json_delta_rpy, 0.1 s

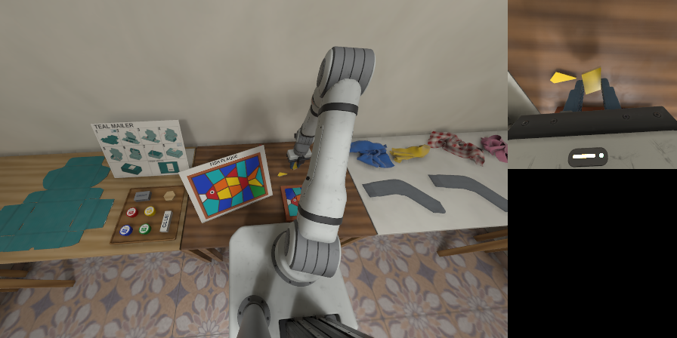R 508 -119 68, 0 0 -100, 10 -99 0, 28. Base. Camera -5 145 820, 56 -4 -83, -8 -100 0

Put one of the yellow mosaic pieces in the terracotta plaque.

{"arm": {"position": {"x": -20.3, "y": -6.4, "z": 0.1}, "rotation": {"roll": 0.3, "pitch": 0.5, "yaw": 8.3}, "grip": 0.22}}
